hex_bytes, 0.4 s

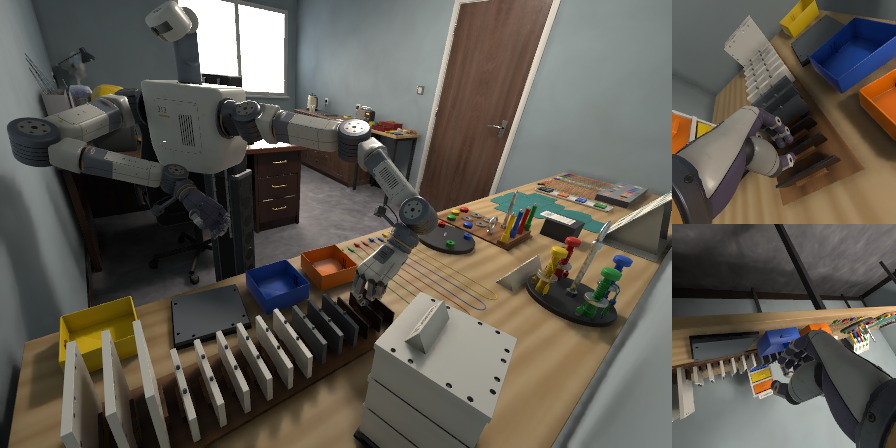R -315 404 727, 46 -1 -89, 63 71 32, 27, tips 15 26 125, 21 67 125, 4 68 125, -12 69 122, -28 71 109. L 114 460 559, 0 100 0, 81 0 59, 14, tips 15 -32 124, 24 -61 125, 7 -61 125, -10 -40 66, -21 -39 60. Base. Camera 1314, 4 44 90, 100 -8 0

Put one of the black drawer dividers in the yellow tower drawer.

800800800800800800B8880080080080080080080080080080080080080080080080A7F6904800800800DB3800800800800800800800800800800800800800800800800800800
